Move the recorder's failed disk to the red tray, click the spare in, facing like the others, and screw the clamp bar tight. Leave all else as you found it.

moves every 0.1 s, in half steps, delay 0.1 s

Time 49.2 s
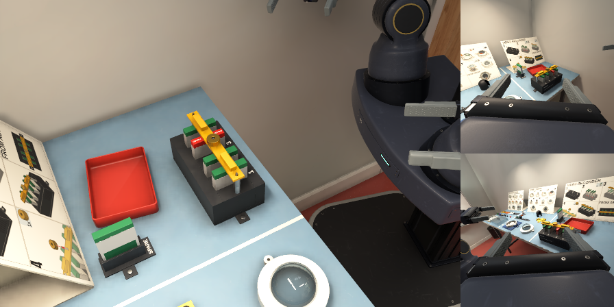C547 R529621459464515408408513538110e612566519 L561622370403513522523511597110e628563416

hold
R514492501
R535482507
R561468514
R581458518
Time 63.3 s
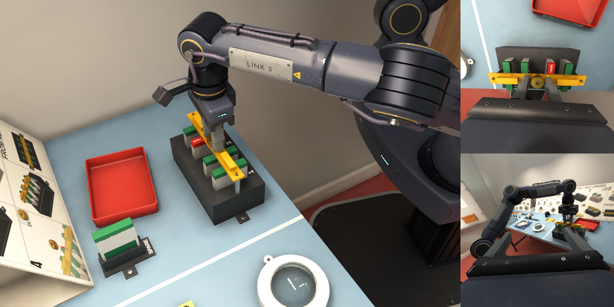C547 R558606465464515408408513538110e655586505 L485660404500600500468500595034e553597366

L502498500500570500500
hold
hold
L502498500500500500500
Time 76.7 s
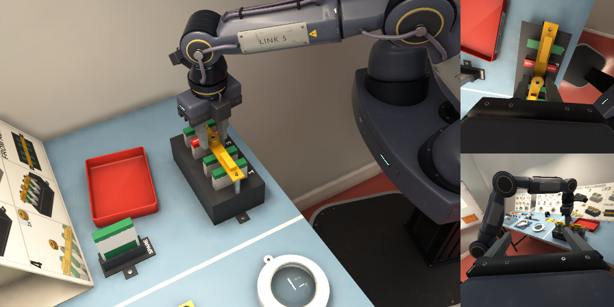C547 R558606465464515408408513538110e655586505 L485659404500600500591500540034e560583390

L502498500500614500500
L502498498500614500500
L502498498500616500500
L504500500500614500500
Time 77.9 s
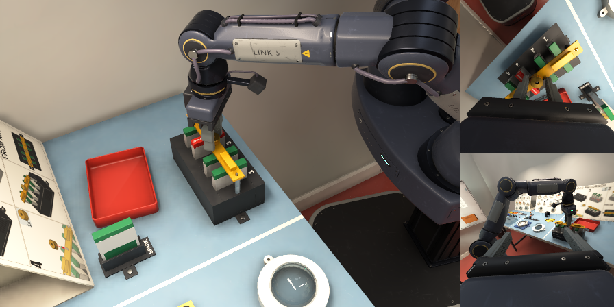C547 R558606465464515408408513538110e655586505 L485660404500600500451500413034e557588376

L502498500500616500500
L502498498500616500500
L502498500500616500500
L502498500500614500500e492518479
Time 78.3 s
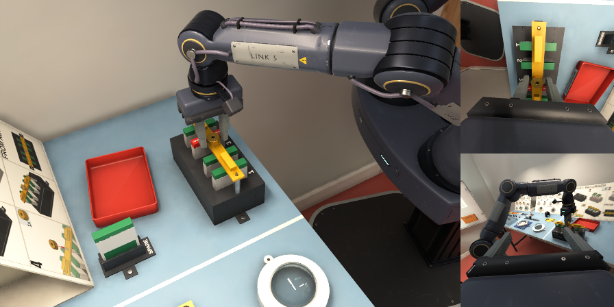C547 R558606465464515408408513538110e655586505 L485660404500600500405500468034e556590373

L502498500500614500500
L502500498500616502500
L502498500500616502500
L502498500500616500500
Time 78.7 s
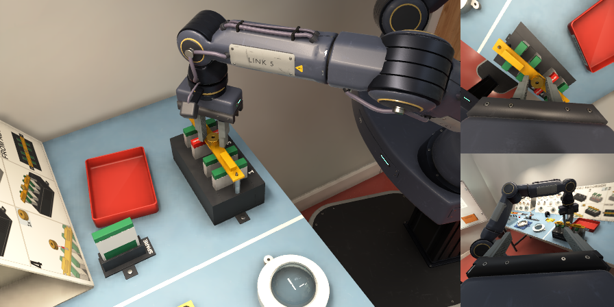C547 R558606465464515408408513538110e655586505 L485660404500600500413500549034e555593369

L502498500500616500500
L502500500500612500500
L502498500500616500500e491520485
L502498500500590500500
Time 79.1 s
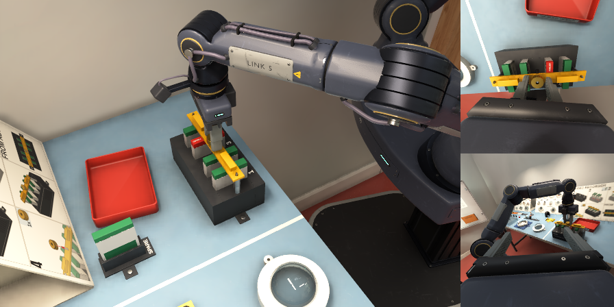C547 R558606465464515408408513538110e655586505 L485659404500600500488500599034e553598365

L502500500500544500500
hold
hold
hold
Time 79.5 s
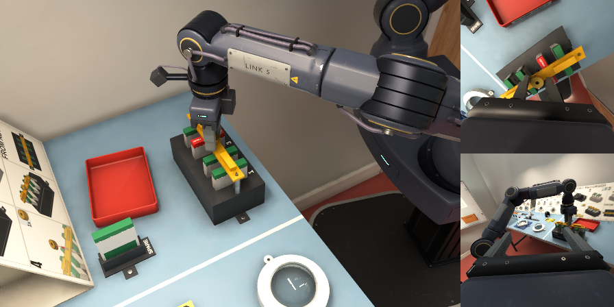C547 R558606465464515408408513538110e655586505 L485660404500600500519500598034e552599365

L502498498500500500466
hold
hold
hold
hold
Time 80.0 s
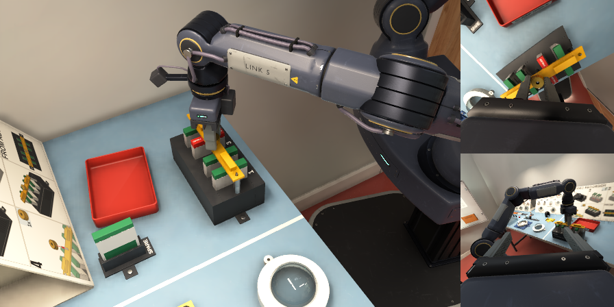C547 R558606465464515408408513538110e655586505 L485660404501600500519500598025e552599365

hold
L502498498500474502500
L502498498500430502500
L502498498500396500500
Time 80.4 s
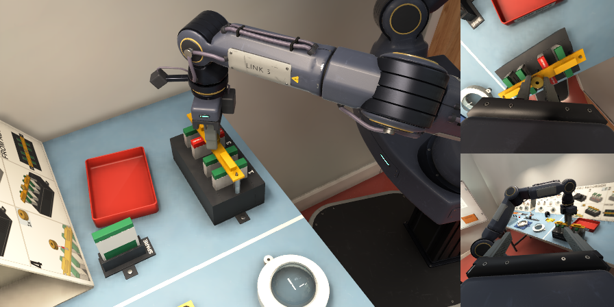C547 R558606465464515408408513538110e655586505 L485660404500600500505500600025e553598365

L502498498500388500500
L502498498500384500500
L502498498500384500500e505488513
L502498498500384500500
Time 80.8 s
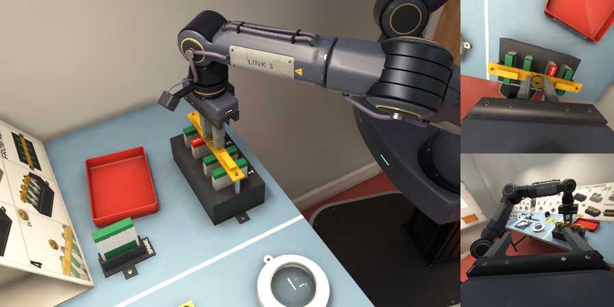C547 R558606465464515408408513538110e655586505 L485660404500600500424500565025e554594368

L502498498500386500500
L502498498500386500500
L502498498500386500500
L502498498500384500500
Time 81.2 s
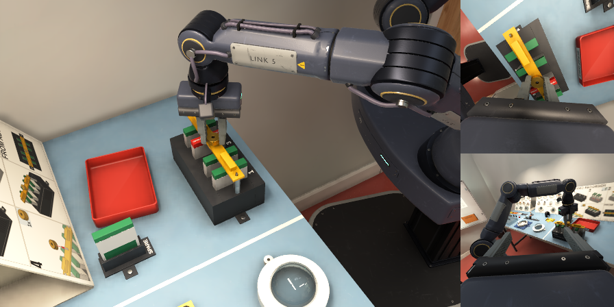C547 R558606465464515408408513538110e655586505 L485660404500600500401500488025e556591372

L502498498500384500500
L502498498500384500500
L502498498500384500500e504490517
L502498498500382500500
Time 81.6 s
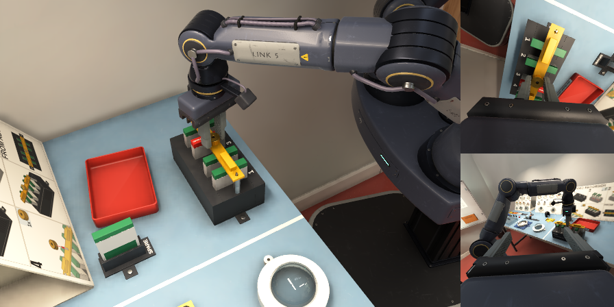C547 R558606465464515408408513538110e655586505 L485660404500600500435500424025e557589375

L502498498500386500500
L502498498500386500500
L502498498500384500500
L502498498500386500500
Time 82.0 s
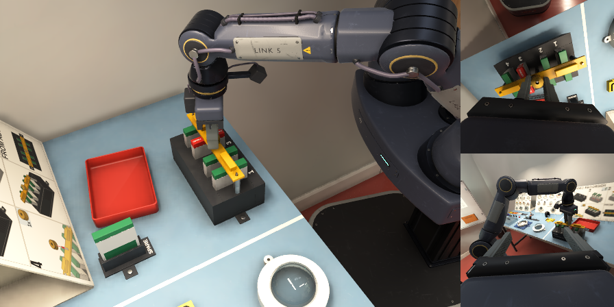C547 R558606465464515408408513538110e655586505 L485660404500600500512500401025e558586379

L502498498500386500500
L502498498500384500500
L502498498500384500500
L502498498500382500500e504494518
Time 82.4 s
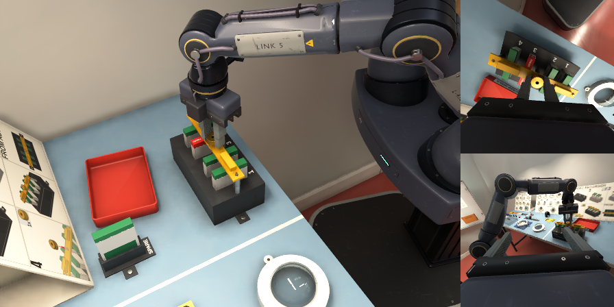C547 R558606465464515408408513538110e655586505 L485659404500600500587500450025e559584385

L502498498500384500500
L502498498500384500500
L502498500500384500500
L502498500500386500500
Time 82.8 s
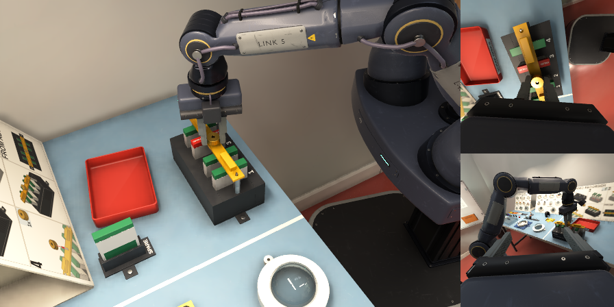C547 R558606465464515408408513538110e655586505 L485659404500600500595500532025e560583390

L502498498500386500500
L502498498500410500500
L502498498500456500500
L502498498500486500500
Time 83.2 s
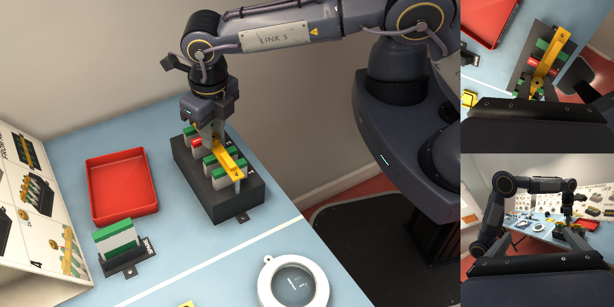C547 R558606465464515408408513538110e655586505 L485659404500600500560500580025e560582394

hold
hold
L502498498500500500510
L502498498500500500509
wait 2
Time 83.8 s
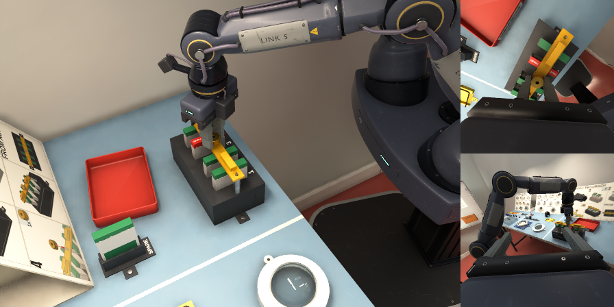C547 R558606465464515408408513538110e655586505 L485659404500600500559500581025e561582394

L502498500
hold
L502498502500526500500
L502498500500570500500
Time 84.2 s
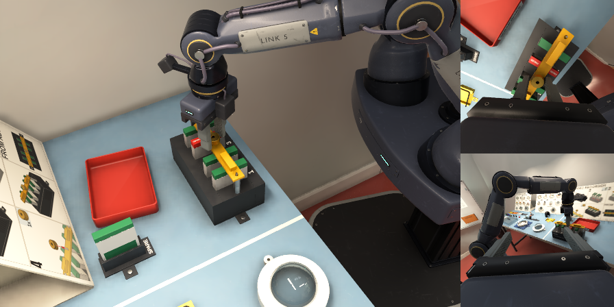C547 R558606465464515408408513538110e655586505 L485659404500600500560500580034e560582394

L502498498500602500500
L502498498500612500500
L502500500500616500500
L502500500500614500500
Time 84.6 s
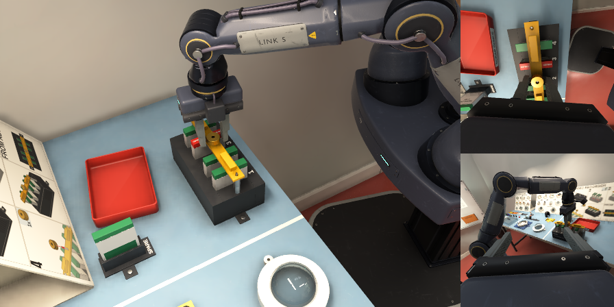C547 R558606465464515408408513538110e655586505 L485659404500600500600500510034e560583389

L502498498500614500500e495506467
L502498498500616500500
L502498500500614500500
L502500502500614500500
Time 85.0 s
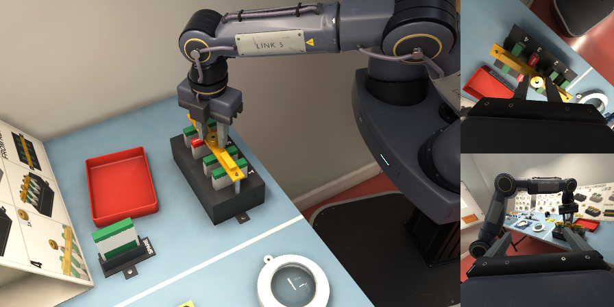C547 R558606465464515408408513538110e655586505 L485659404500600500581500441034e559584384

L502500500500614500500
L502500498500616500500
L502498498500614500500
L502498500500616500500
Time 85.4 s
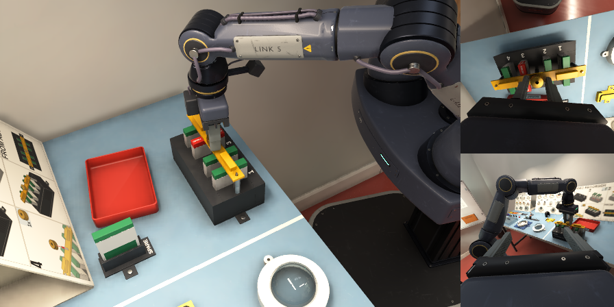C547 R558606465464515408408513538110e655586505 L485659404500600500511500401034e558586380

L502498500500614500500
L502500500500616500500
L502500500500614500500
L502498500500614500500e492518477
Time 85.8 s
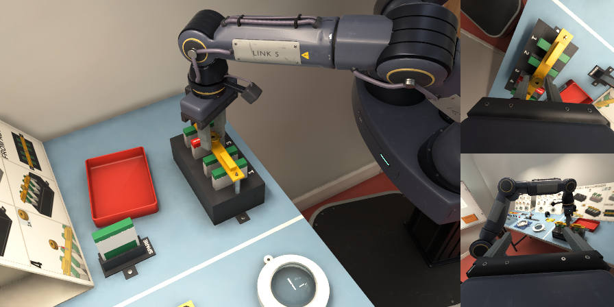C547 R558606465464515408408513538110e655586505 L485659404500600500433500426034e557588376

L502498500500614500500
L502498498500616500500
L502498500500614500500
L502498500500614500500
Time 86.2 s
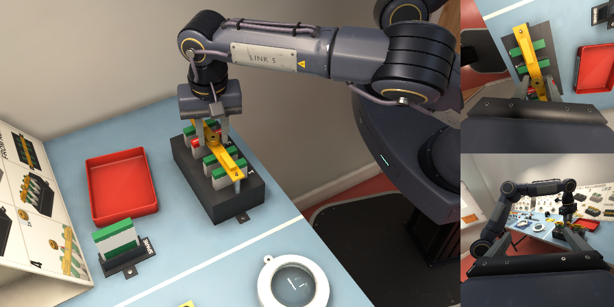C547 R558606465464515408408513538110e655586505 L485659404500600500400500499034e556591372

L502498500500614500500
L502498500500614500500
L502500500500614502500
L502500500500614502500e494518481
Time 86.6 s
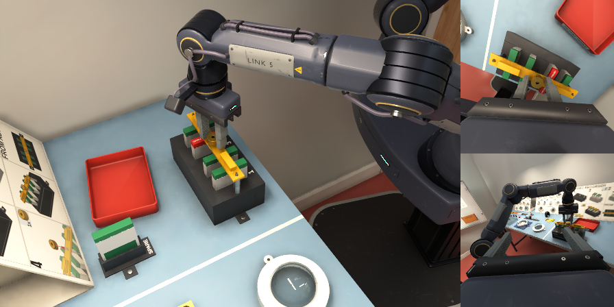C547 R558606465464515408408513538110e655586505 L485659404500600500432500573034e554594369

L502498500500614500500
L502498500500616500500
L502498500500592500500
L504500500500546500500
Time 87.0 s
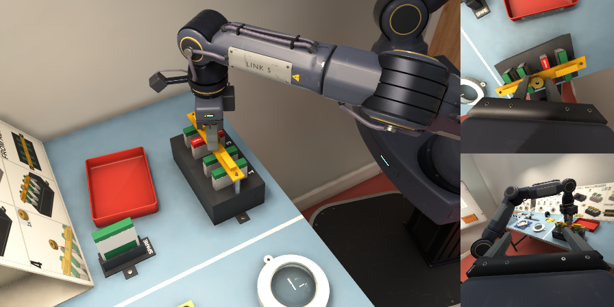C547 R558606465464515408408513538110e655586505 L485659404500600500507500600034e553598365

L504498500500514500500
L502498498
hold
hold
L502498500500498500466
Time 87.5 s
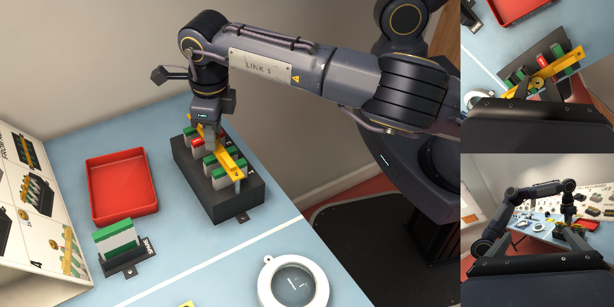C547 R558606465464515408408513538110e655586505 L485659404500600500519500598034e553598365

hold
hold
hold
hold
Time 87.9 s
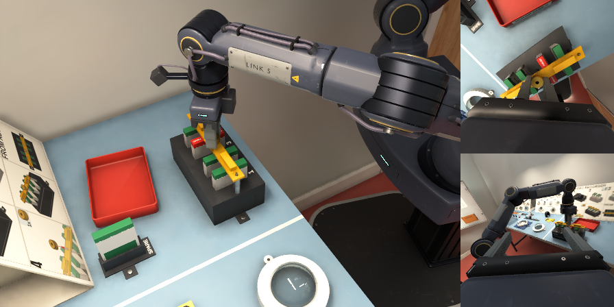C547 R558606465464515408408513538110e655586505 L485659404500600500518500598024e553598365

hold
L502500498500476500500
L502500498500434500500
L502500498500400500500
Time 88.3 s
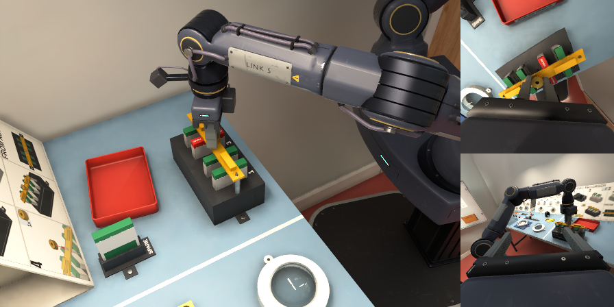C547 R558606465464515408408513538110e655586505 L485659404500600500497500600023e553597366

L502500498500390500500e505488511
L502500498500388500500
L502500498500388500500
L502500498500390500500
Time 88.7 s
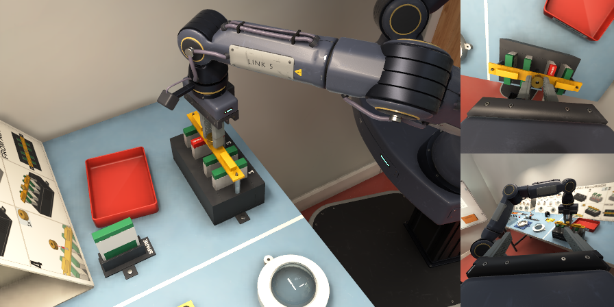C547 R558606465464515408408513538110e655586505 L485659404500600500426500567023e554594368

L502500498500388500500
L502500498500388500500
L502500498500388500500e505488513
L502500498500390500500
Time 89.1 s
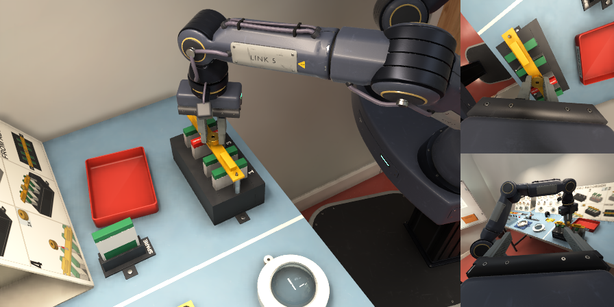C547 R558606465464515408408513538110e655586505 L485659404500600500400500493023e556591372

L502500498500388500500
L502498498500388500500
L502498498500388500500
L502498498500386500500
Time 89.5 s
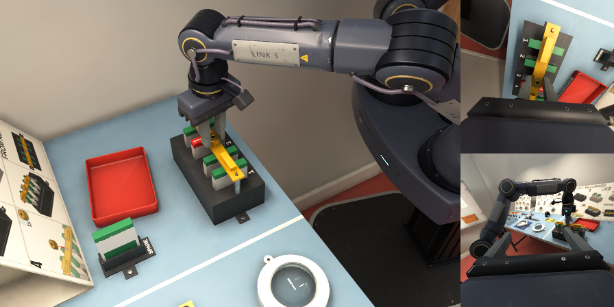C547 R558606465464515408408513538110e655586505 L485659404500600500436500423023e557588375

L502498498500386500500
L502496498500390500500
L502494498500388500500e505492515
L502494500500388500500
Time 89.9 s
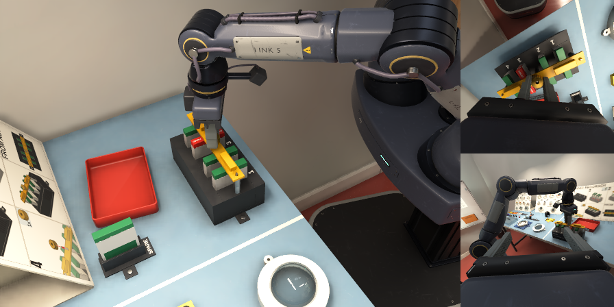C547 R558606465464515408408513538110e655586505 L485659404500600500512500401023e558586379

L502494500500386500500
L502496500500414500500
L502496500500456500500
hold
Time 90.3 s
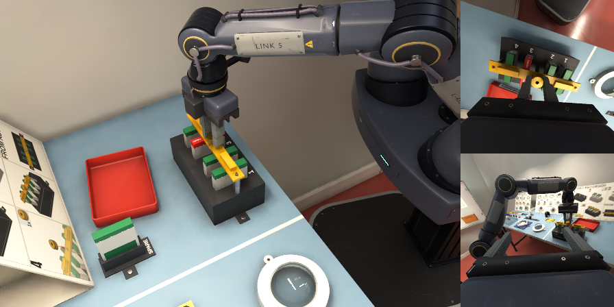C547 R558606465464515408408513538110e655586505 L485658404500600500565500424023e559585383

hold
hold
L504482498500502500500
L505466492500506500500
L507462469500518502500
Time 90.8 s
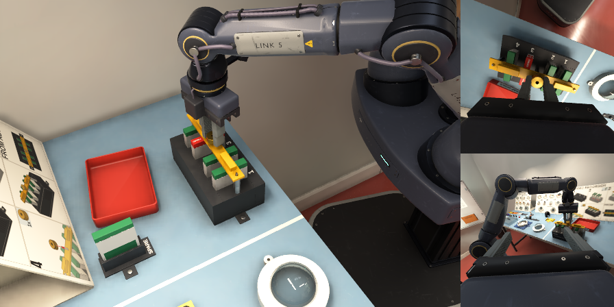C547 R558606465464515408408513538110e655586505 L485657404501600500566499425023e559585383

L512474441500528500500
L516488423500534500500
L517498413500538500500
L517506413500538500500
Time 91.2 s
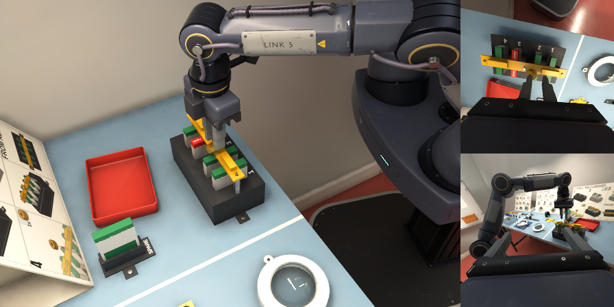C547 R558606465464515408408513538110e655586505 L487652394500600500552500415013e563582377

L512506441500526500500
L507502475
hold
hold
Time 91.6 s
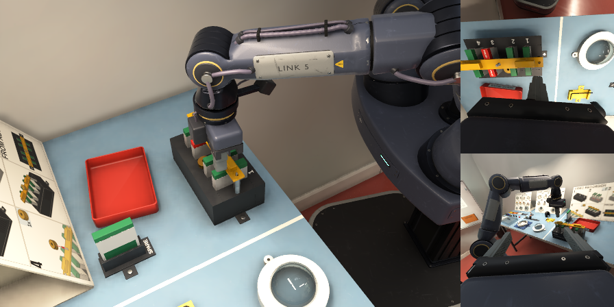C547 R558606465464515408408513538110e655586505 L489653381500600500535500406000e566582370

L502492502500510500540
L502486504500520500500
L499484510500528500500
L498484516500534500500
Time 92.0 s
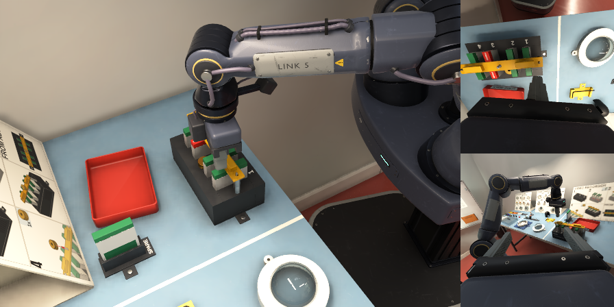C547 R558606465464515408408513538110e655586505 L489651382500600500526500403011e566582370

L498488522500538500500
L498492524500538500500
L497496526500536500500
L497496526500538500500
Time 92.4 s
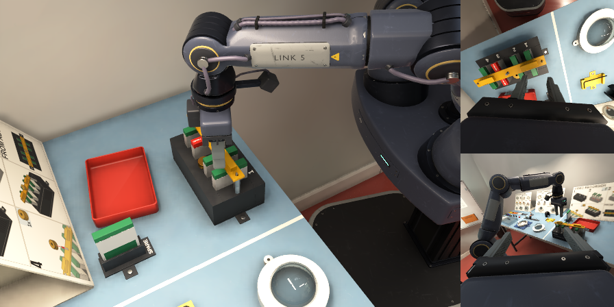C547 R558606465464515408408513538110e655586505 L488649386500600500499500400040e564583371

L497498526500538500500
L497498526500538500500
L497500526500538500500
L498502524500538502500
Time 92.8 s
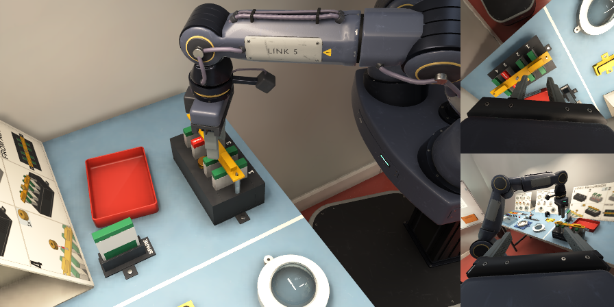C547 R558606465464515408408513538110e655586505 L487649391500600500475500403040e563584372

L498502524500538502500
L499502526500536500500
L497504526500536500500
L498504524500538500500
